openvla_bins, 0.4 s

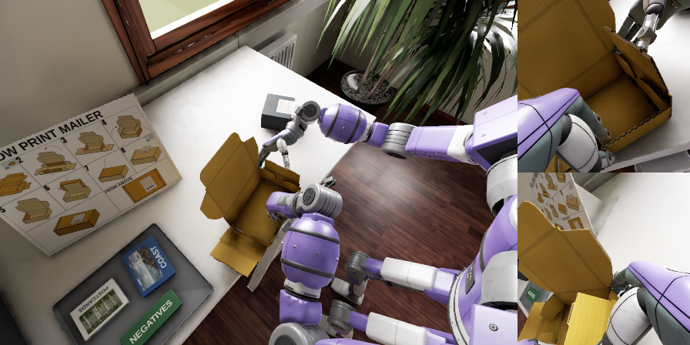R 39 -11 778, -14 96 -24, -88 -1 48, 96, tips 17 -10 123, 21 107 123, 4 107 125, -13 107 122. L 73 125 743, 9 56 83, 87 35 -34, 0, tips 14 -31 123, 21 -43 122, 4 -45 123, -12 -44 120. Base. Camera 1464, 3 -52 -85

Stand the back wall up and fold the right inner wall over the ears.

132 130 126 139 136 135 255 127 130 128 128 127 128 128 128 128 128 128 128 126 128 129 114 151 115 0 128 128 128 128 128 128 128 128 128 128 128 128 128 128 128
